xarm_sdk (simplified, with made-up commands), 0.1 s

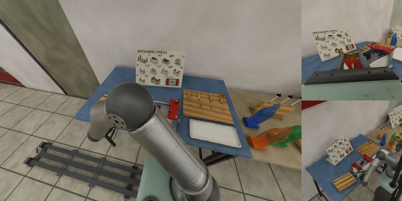R 330 342 990, 86 -51 0, -51 -86 -1, 43. Base. Head 12 50. Camera 8 167 1449, 63 14 -76, 22 -98 0
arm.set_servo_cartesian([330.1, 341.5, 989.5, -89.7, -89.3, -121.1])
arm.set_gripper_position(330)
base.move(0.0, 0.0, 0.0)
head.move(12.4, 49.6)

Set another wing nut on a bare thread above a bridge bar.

arm.set_servo_cartesian([327.9, 343.6, 979.0, -53.5, -89.5, -157.1])
arm.set_gripper_position(253)
base.move(0.0, -0.1, 0.0)
